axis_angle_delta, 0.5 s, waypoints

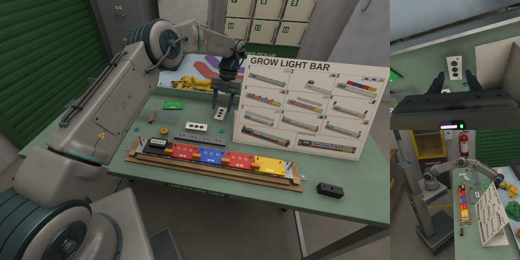R 344 -550 41, -20 23 -95, -75 -66 0, 52. Base. Camera -132 -162 509, 62 -35 -71, -48 -88 1

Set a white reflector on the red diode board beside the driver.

position: -0.1 -0.1 -2.3
base: 0.0 0.0 0.0
